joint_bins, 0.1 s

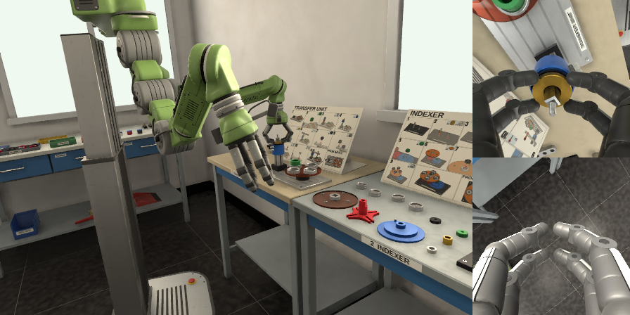R joints 70 29 12 91 132 148 167, 315 -697 239, 29 -22 -93, -36 -93 10, 4, tips 18 -10 147, 18 10 147, -18 10 147, -18 -10 147. L joints -18 29 32 42 46 -128 50, 606 27 134, 0 0 -100, -97 25 0, 28, tips 18 23 130, 18 -21 130, -18 -21 130, -18 23 130. Torso joints 768. Base. Camera 153 -1280 455, 19 95 -26, 97 -21 -8

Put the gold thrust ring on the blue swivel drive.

128 128 128 128 128 128 128 8 128 128 128 128 128 128 128 128 128 128 128 128 128 128 128 128 128 128 128 26 128 130 131 128 125 132 128 125 132 128 130 131 128 128 128 128
